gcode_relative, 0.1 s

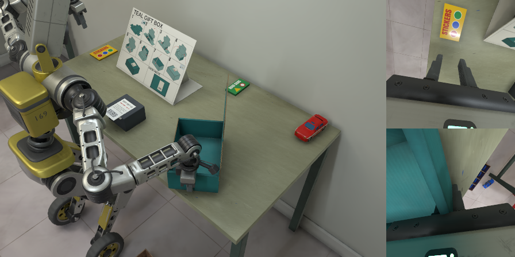R 173 -564 799, 0 0 -100, -79 -61 0, 9. L 389 364 987, 14 1 -99, 1 -100 -1, 35. Base. Camera -338 -1084 1818, 50 49 -71, 70 -72 -1

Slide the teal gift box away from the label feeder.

T1 G91 G1 X-6.5 Y-1.4 Z0.0 A-0.1 B0.1 C-0.3 S6.6
T2 G91 G1 X0.3 Y-0.8 Z0.2 A0.0 B0.0 C-0.3 S34.6
M100 (base) 1.0 0.1 0.4
